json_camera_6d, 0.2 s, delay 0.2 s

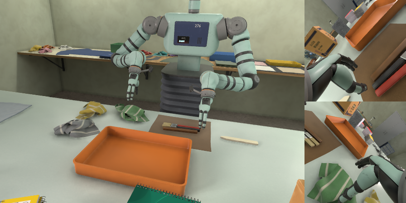R -96 -29 1021, -4 93 37, -24 35 -91, 81, tips 13 -10 103, 18 89 104, 3 90 105. L 220 96 889, -3 93 37, 23 -35 91, 49, tips 13 -8 104, 18 -70 105, 4 -70 106. Base. Camera 470, 3 -93 -37
{"right": {"position": [-0.096, -0.029, 1.021], "rotation": [0.969, 0.123, -0.213, -0.243, 0.348, -0.905], "gripper": 0.081, "thumb": [0.013, -0.010, 0.103], "index": [0.018, 0.089, 0.104], "middle": [0.003, 0.090, 0.105]}, "left": {"position": [0.220, 0.096, 0.889], "rotation": [-0.973, -0.115, 0.200, 0.228, -0.350, 0.908], "gripper": 0.049, "thumb": [0.013, -0.008, 0.104], "index": [0.018, -0.070, 0.105], "middle": [0.004, -0.070, 0.106]}, "base": [0.000, 0.000, 0.000]}

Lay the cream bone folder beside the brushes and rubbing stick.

{"right": {"position": [-0.096, -0.029, 1.021], "rotation": [0.969, 0.125, -0.212, -0.243, 0.348, -0.905], "gripper": 0.081, "thumb": [0.013, -0.010, 0.103], "index": [0.018, 0.089, 0.104], "middle": [0.003, 0.090, 0.105]}, "left": {"position": [0.300, 0.107, 0.867], "rotation": [-0.967, -0.116, 0.226, 0.253, -0.347, 0.903], "gripper": 0.059, "thumb": [0.013, -0.003, 0.104], "index": [0.018, -0.075, 0.105], "middle": [0.004, -0.076, 0.106]}, "base": [0.000, 0.000, 0.001]}
